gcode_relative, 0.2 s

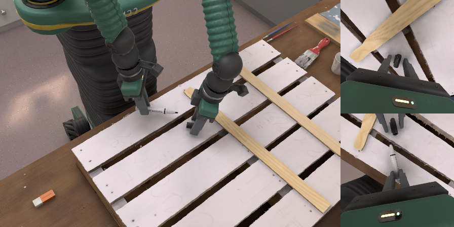R 423 -68 157, 13 17 -98, 79 -61 0, 15. L 534 42 131, -13 -17 -98, 79 -61 0, 40. Camera 1023 -368 1004, -51 33 -79, 51 86 3

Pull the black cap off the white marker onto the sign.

T1 G91 G1 X0.1 Y-0.3 Z-3.2 A0.0 B0.0 C0.0 S0.0
T2 G91 G1 X-0.7 Y0.8 Z6.7
